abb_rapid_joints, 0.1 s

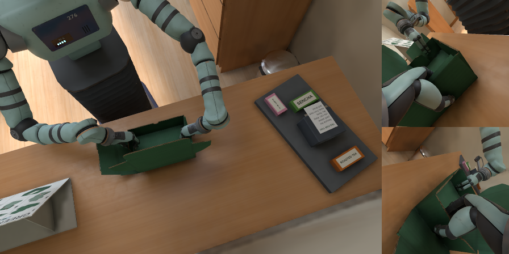R joints 41 25 -36 103 70 -86 2, 476 -25 52, 20 -6 -98, 27 96 -1, 14, tips 13 25 104, 17 51 106, 3 52 105. L joints 65 39 -56 49 140 -96 -66, 553 195 25, -1 -4 -100, 29 96 -4, 6, tips 13 -30 103, 17 -49 105, 3 -50 104. Torso joints 248. Base. Camera 842 67 983, -31 15 -94, 51 86 -3
T_ROB_R: MoveAbsJ [40.8,24.9,-36.4,103.5,70.4,-86.4,1.6], vmax, fine, tool0;
T_ROB_R: g_MoveTo 13.5;
T_ROB_R: Set_thumb [13.2,25.3,104.4];
T_ROB_R: Set_index [17.2,51.2,105.5];
T_ROB_R: Set_middle [3.4,51.7,105.4];
T_ROB_L: MoveAbsJ [64.5,39.5,-56.0,49.5,139.8,-95.7,-66.0], vmax, fine, tool0;
T_ROB_L: g_MoveTo 6.3;
T_ROB_L: Set_thumb [12.9,-30.3,103.2];
T_ROB_L: Set_index [17.4,-48.8,105.0];
T_ROB_L: Set_middle [2.7,-49.5,104.1];
Set_torso [248.5];
Set_base [0.0,0.0,0.0];

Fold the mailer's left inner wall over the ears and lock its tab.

T_ROB_R: MoveAbsJ [40.1,24.2,-36.0,103.2,69.8,-86.4,0.9], vmax, fine, tool0;
T_ROB_R: g_MoveTo 5.4;
T_ROB_R: Set_thumb [12.2,29.2,104.4];
T_ROB_R: Set_index [17.2,45.2,105.5];
T_ROB_R: Set_middle [3.4,46.7,105.4];
T_ROB_L: MoveAbsJ [64.5,39.5,-56.1,49.5,139.8,-95.7,-66.0], vmax, fine, tool0;
T_ROB_L: g_MoveTo 0.0;
T_ROB_L: Set_thumb [14.2,-46.9,96.6];
T_ROB_L: Set_index [17.0,-37.7,100.3];
T_ROB_L: Set_middle [3.2,-46.2,102.9];
Set_base [0.0,0.1,0.0];
